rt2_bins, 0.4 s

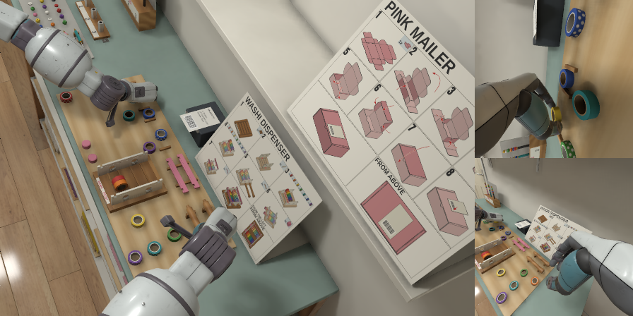R 755 -346 294, -12 29 -95, 92 40 0, 26, tips 21 35 153, 30 81 155, 6 81 155. L 879 372 36, 19 73 -65, -97 25 -1, 20, tips 21 -29 153, 23 -85 155, 9 -54 86. Base. Camera 403 -839 1388, 39 48 -79, 88 -45 16

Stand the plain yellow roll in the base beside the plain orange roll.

0 128 128 128 128 128 128 199 128 128 128 128 128 128 128 128 128 104 83 166 64 144 138 245 129 126 128 128 130 127 128 128 125 128 128 128
